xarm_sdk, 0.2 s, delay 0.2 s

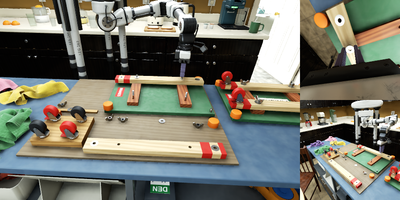R 690 202 899, 0 0 -100, 73 -68 0, 25. Base. Camera 1288 -400 1263, -70 47 -54, 55 83 2
arm.set_servo_cartesian([689.5, 201.6, 899.4, -179.9, -0.2, 47.3])
arm.set_gripper_position(190)
base.move(0.0, 0.0, 0.0)

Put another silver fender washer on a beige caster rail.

arm.set_servo_cartesian([689.1, 201.0, 880.6, -179.9, 0.0, 47.3])
arm.set_gripper_position(8)
